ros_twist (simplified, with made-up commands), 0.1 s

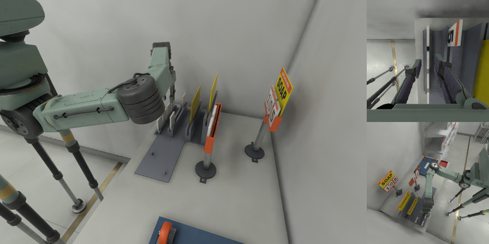R 498 434 120, 1 21 -98, 100 -3 0, 30. Base. Camera 760 -304 562, -19 77 -61, 97 25 2

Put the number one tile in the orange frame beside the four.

twist: {linear: {x: -0.001, y: -0.001, z: -0.052}, angular: {x: 0.00, y: 0.00, z: 0.00}}
gripper: {position: 0.022}
cmd_vel: {linear: {x: 0.000, y: 0.000}, angular: {z: 0.00}}
